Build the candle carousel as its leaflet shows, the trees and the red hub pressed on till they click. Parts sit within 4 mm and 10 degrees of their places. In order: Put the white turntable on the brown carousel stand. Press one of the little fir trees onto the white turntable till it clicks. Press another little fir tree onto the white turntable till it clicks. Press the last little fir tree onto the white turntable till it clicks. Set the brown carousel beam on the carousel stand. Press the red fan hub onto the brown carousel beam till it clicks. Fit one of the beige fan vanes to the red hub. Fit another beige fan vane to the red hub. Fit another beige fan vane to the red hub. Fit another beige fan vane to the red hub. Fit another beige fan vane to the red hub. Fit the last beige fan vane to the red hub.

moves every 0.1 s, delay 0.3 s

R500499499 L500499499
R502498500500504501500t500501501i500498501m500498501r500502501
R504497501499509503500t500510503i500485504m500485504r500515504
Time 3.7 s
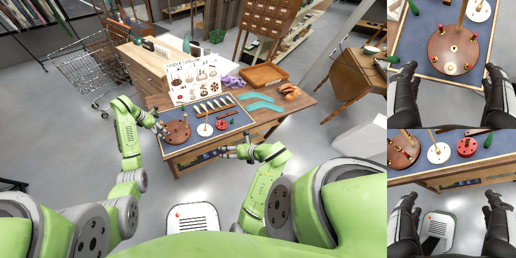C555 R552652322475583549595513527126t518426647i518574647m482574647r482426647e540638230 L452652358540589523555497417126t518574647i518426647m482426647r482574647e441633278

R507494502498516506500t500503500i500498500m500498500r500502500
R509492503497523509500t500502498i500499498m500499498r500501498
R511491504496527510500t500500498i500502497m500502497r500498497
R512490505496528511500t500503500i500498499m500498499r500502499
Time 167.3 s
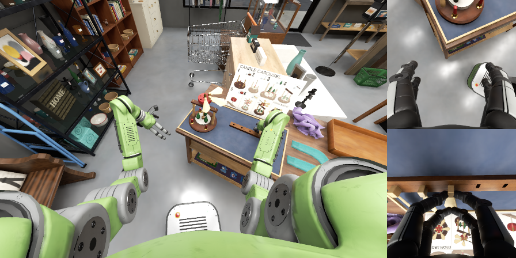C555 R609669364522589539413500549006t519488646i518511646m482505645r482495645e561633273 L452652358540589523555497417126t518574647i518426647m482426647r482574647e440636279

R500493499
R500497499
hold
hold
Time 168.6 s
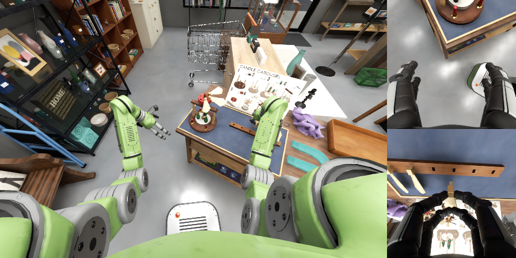C555 R594649372519588543409500541006t519488646i518511646m482505645r482495645e559626280 L452652358540589523555497417126t518574647i518426647m482426647r482574647e441636279

R462465518501493500500
R461465518501493500500
R460466518501493500500
R459467518502493500500
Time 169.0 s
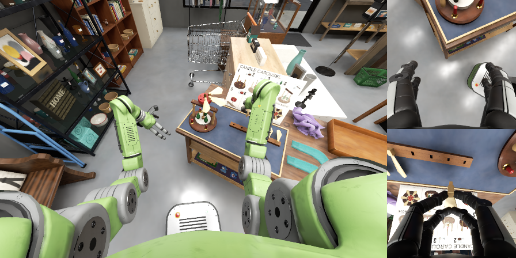C555 R577634381515588546405501530006t519488646i518511646m482505645r482495645e555619289 L452652358540589523555497417126t518574647i518426647m482426647r482574647e440636279

R458470518502493500500
R456474517502493500500
R453476516502493500500e481480515 Le500500501
R451479514502493500500
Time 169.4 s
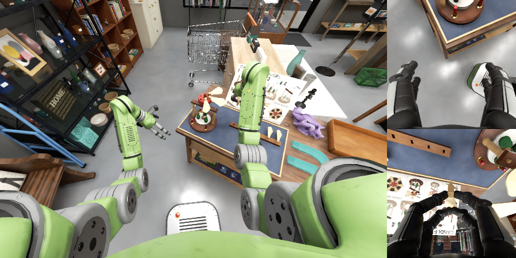C555 R560620389511587549402501521006t519488646i518511646m482505645r482495645e549610297 L452652358540589523555497417126t518574647i518426647m482426647r482574647e441636278

R451481513502492500500
R452485513501492500500
R454488512501492500500
R461497508502493501500
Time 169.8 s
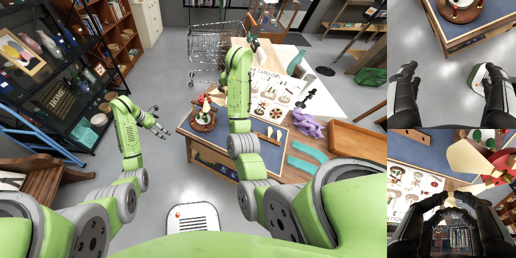C555 R542611396507586551401501512006t519488646i518511646m482505645r482495645e543604302 L452652358540589523555497417126t518574647i518426647m482426647r482574647e441636278

R469507505502494501500
R480513502501496501500
R490513500501498500500
R497511499501499500500
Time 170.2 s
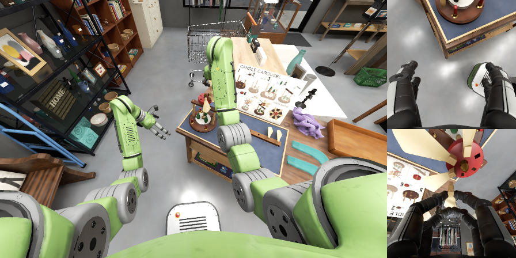C555 R521608402501585553400501500006t519488646i518511646m482505645r482495645e534599307 L452652358540589523555497417126t518574647i518426647m482426647r482574647e441636278

R499508498
R501505498
R501502499i500484493
hold
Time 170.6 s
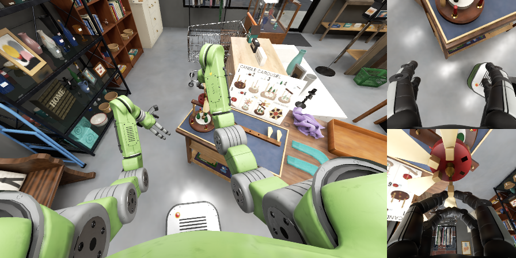C555 R517613402499585553400501497006t519488646i518511646m482505645r482495645e533602306 L452652358540589523555497417126t518574647i518426647m482426647r482574647e441636278

hold
hold
hold
hold
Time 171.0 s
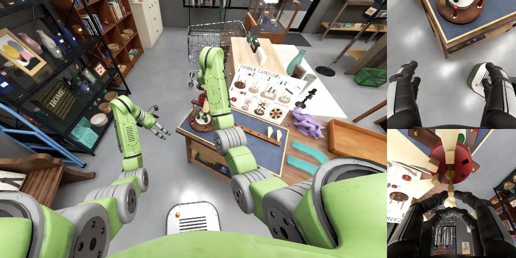C555 R517614402499585553400501497006t519488646i518511646m482505645r482495645e533603306 L452652358540589523555497417126t518574647i518426647m482426647r482574647e441636278

hold
hold
hold
hold
R501499498
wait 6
R501500499
R501500499499501501500
R501500500
R501500500498501500500
R501501499498501500500
R501502499499501500500
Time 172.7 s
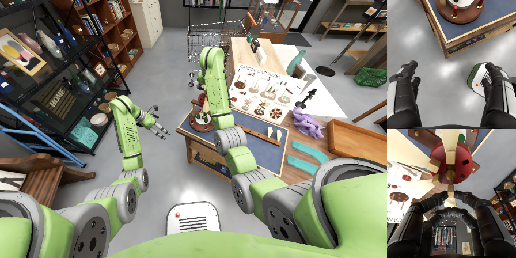C555 R517614402499585553400500498006t519488646i518511646m482505645r482495645e533603306 L452652358540589523555497417126t518574647i518426647m482426647r482574647e441636278

R501504499500501500500
R501505499
R501504498
hold
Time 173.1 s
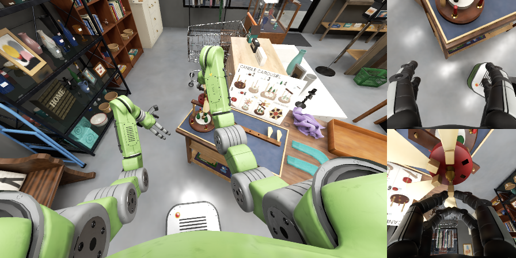C555 R517615403500586551400500499006t519488646i518511646m482505645r482495645e533602306 L452652358540589523555497417126t518574647i518426647m482426647r482574647e441636278

hold
R500499499
hold
hold
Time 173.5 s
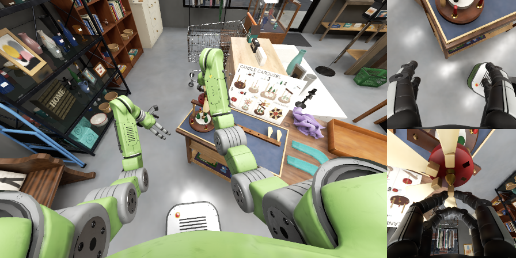C555 R517617403500586551400500499006t519488646i518511646m482505645r482495645e533603306 L452652358540589523555497417126t518574647i518426647m482426647r482574647e441636278

hold
R501502499
R501505499
R501506498
R501504498
R501502499500504500500
R503501499500508500500
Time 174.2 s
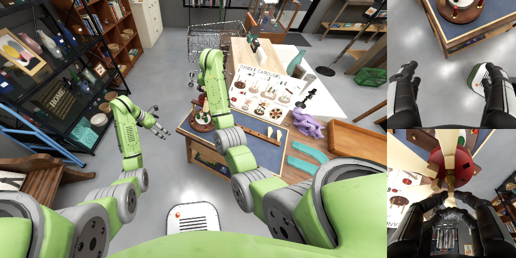C555 R517618403500586551400500499006t519488646i518511646m482505645r482495645e533604306 L452652358540589523555497417126t518574647i518426647m482426647r482574647e441636278

R504501498500512500500
R506501498500515500500t500513494
R506501498500517500500
R507501497500518500500
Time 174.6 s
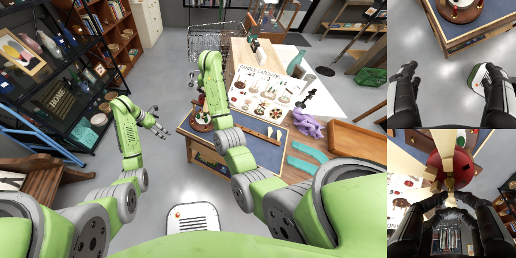C555 R518619403503586551400500505006t519488646i518511646m482505645r482495645e533604306 L452652358540589523555497417126t518574647i518426647m482426647r482574647e441636279

R507501497500519500500
R507501496500519500500
R506501496500519500500
R506501496500519499500
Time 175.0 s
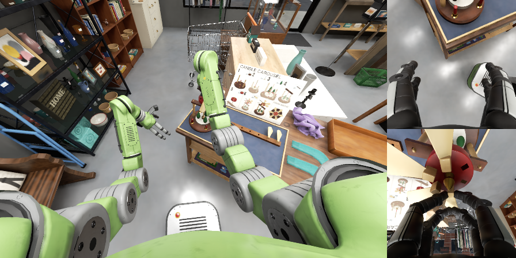C555 R521619402516586549405500531006t518488646i518511646m482505645r482495645e530603307 L452652358540589523555497417126t518574647i518426647m482426647r482574647e441636278

R506501495500519499500
R505501495500519500500
R505501494500519500500
R506501494500518500500
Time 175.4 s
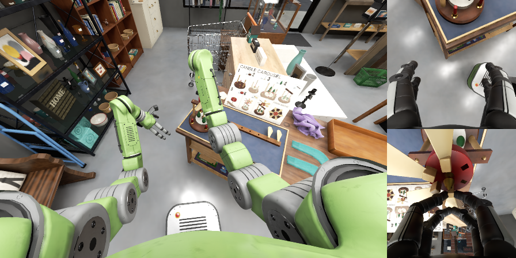C555 R524619401529586542417500556006t518488646i518511646m482505645r482495645e527600309 L452652358540589523555497417126t518574647i518426647m482426647r482574647e441636278

R505501494500518500500
R504501494500518500500
R504501494499516500500
R503501494499513500500
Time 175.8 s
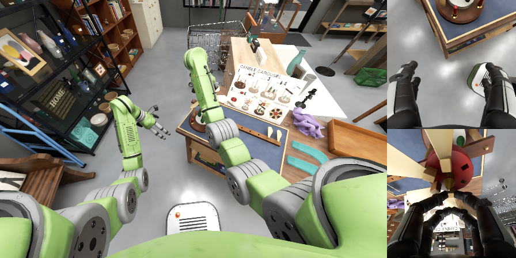C555 R526619399539586534435499576006t518488646i518511646m482505645r482495645e525596311 L452652358540589523555497417126t518574647i518426647m482426647r482574647e441636278

R503501495500510500500
R502500496500507500500
hold
hold
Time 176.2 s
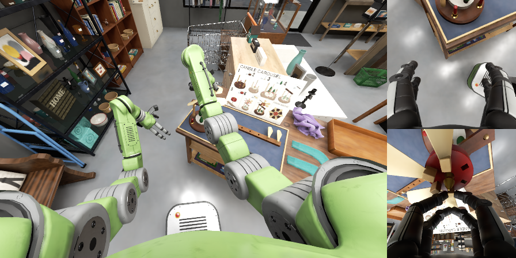C555 R527619397545586525452500588006t518488646i518511646m482505645r482495645e524593313 L452652358540589523555497417126t518574647i518426647m482426647r482574647e441636278

hold
Rt500506497i500492497m500493497r500507497
Rt499500500i500499500m500499500r500501500
Rt500499500i500501500m500501500r500499500
Rt500499500i500501500m500501500r500499500
Rt501498500i500502500m500502500r500498500
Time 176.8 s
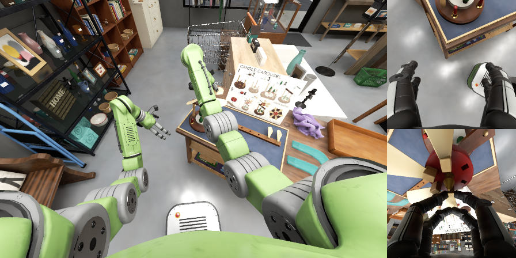C555 R527619396546586522457500590007t518488646i518511647m482506645r482494645e523591314 L452652358540589523555497417126t518574647i518426647m482426647r482574647e441636278

Rt500497500i500502500m500503500r500498500
hold
hold
hold
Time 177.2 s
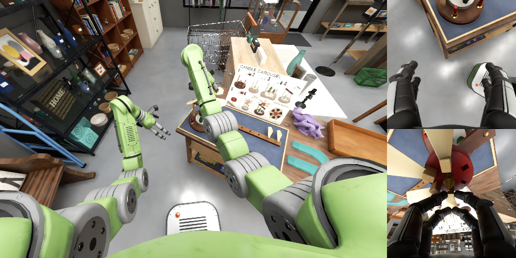C555 R527619396546586522457500590012t518486646i518514647m482508646r482492646e523591313 L452652358540589523555497417126t518574647i518426647m482426647r482574647e441636278

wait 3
R500491497t500496500i500505500m500507500r500492500
R502483494500499500500m500508500r500491500
R512479489499497501500m500507501r500492501
R525482485498496503500t501500500m500504501e517496490 Le500500501
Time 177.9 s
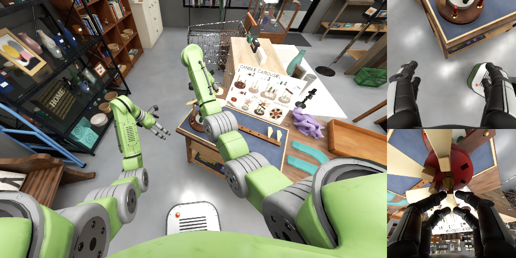C555 R527619396546586522457500590015t518484646i518515647m482510646r482491646e523591313 L452652358540589523555497417126t518574647i518426647m482426647r482574647e441636278

R539489481498494503500e525505486
R549498479498493502500r500499500e529515483
R553507479499493502500m500501500r500499500e530521480
R551514479499492501500
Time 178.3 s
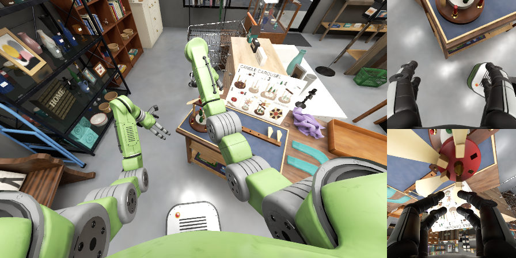C555 R534611391543587523453500588023t518480646i518519647m482518647r482482647e530590309 L452652358540589523555497417126t518574647i518426647m482426647r482574647e441636278

R549518478498492501500
R547520478498493500500
R547522478499493500500
R546523478499492501500
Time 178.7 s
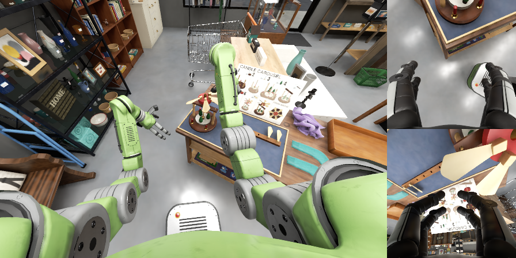C555 R555615383537589527442499582023t519481646i518520647m482519647r482481647e542601299 L452652358540589523555497417126t518574647i518426647m482426647r482574647e440636278

R545524477499492501500
R545525478499493500500
R544527479499493500500
R543528479499492500500
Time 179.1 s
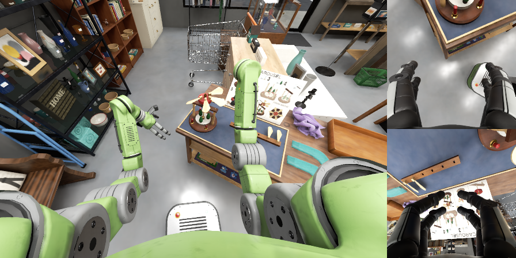C555 R575625374532590530433499574023t519481646i518520647m482519647r482481647e552612289 L452652358540589523555497417126t518574647i518426647m482426647r482574647e441636279

R543529480500492499500
R542530481501492499500
R540532481501492499500
R539533482501492499500
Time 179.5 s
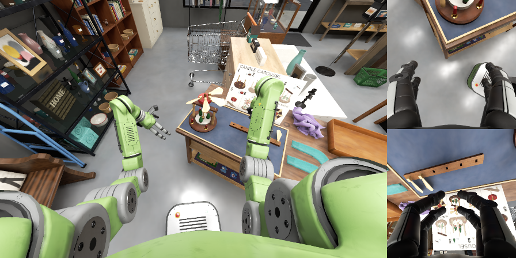C555 R591635366529590532426500567023t519481646i518520647m482519647r482481647e557619282 L452652358540589523555497417126t518574647i518426647m482426647r482574647e440636279

R535532484501492499500
R530529486501493499500
R523524490501495499500
R515518494500497499500
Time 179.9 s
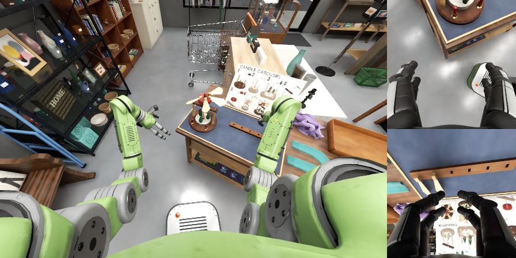C555 R611651358525590537417500556023t519481646i518520647m482519647r482481647e562628272 L452652358540589523555497417126t518574647i518426647m482426647r482574647e440636279

R508512498
R503508500
R500505500501500500500
hold
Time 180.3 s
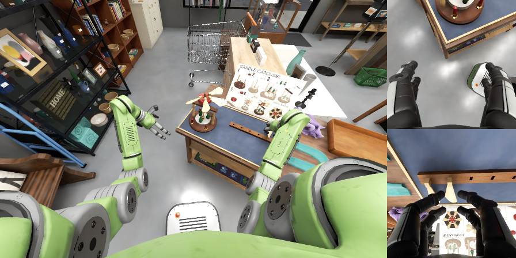C555 R619660355523589539413500550023t519481646i518520647m482519647r482481647e564630270 L452652358540589523555497417126t518574647i518426647m482426647r482574647e440636279

R499500499
hold
hold
hold
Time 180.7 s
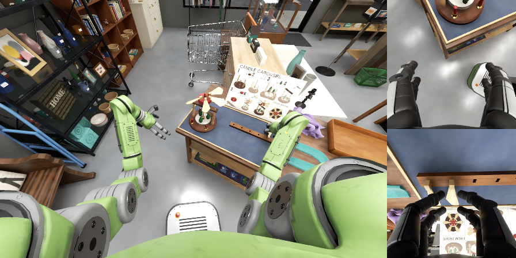C555 R620663355523589539413500550023t519481646i518520647m482519647r482481647e564631270 L452652358540589523555497417126t518574647i518426647m482426647r482574647e440636279

hold
hold
hold
hold
hold
hold
R499499499
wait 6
R500506500
R501512502
R501514503
R501512503500500500500
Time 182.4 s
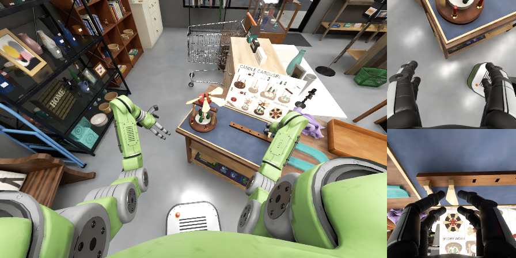C555 R620663355523589539413500550023t519481646i518520647m482519647r482481647e564631270 L452652358540589523555497417126t518574647i518426647m482426647r482574647e440636279

R501509501
R501505500
R500502500
hold
